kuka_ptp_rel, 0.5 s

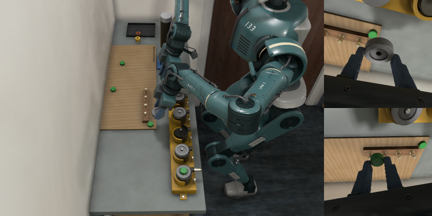R joints 118 1 -115 99 96 -61 82, 431 66 144, 31 6 -95, -23 97 -1, 23. L joints 111 57 -117 122 76 -68 68, 453 231 119, 35 0 -94, 0 100 0, 48. Torso joints 310. Base. Camera 455 1027 1049, -1 -66 -75, -100 2 0

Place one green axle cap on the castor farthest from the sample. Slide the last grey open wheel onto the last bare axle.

R: PTP_REL {A1 0.29, A2 -12.99, A3 -0.07, A4 -1.04, A5 -0.96, A6 -1.45, A7 23.16}
R: GRIP(14.6)
L: PTP_REL {A1 3.53, A2 20.16, A3 -2.98, A4 13.81, A5 -4.31, A6 -3.96, A7 -6.23}
L: GRIP(40.6)
